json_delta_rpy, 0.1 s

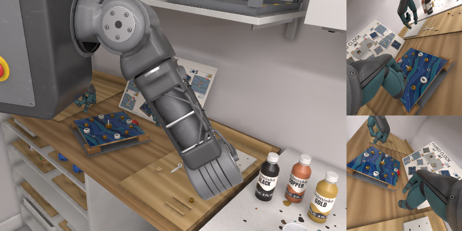R 403 -222 1033, 2 -2 -100, 87 49 1, 13, tips 15 27 124, 15 67 125, 6 43 74, -10 40 66. L 453 71 1005, 1 0 -100, -39 92 -1, 0, tips 21 -44 80, 18 -46 124, 7 -44 74, -10 -40 66. Base. Camera -503 -438 1522, 88 15 -45, 20 -98 6

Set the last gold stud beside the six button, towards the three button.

{"right": {"position": {"x": 0.9, "y": -4.9, "z": -0.3}}}
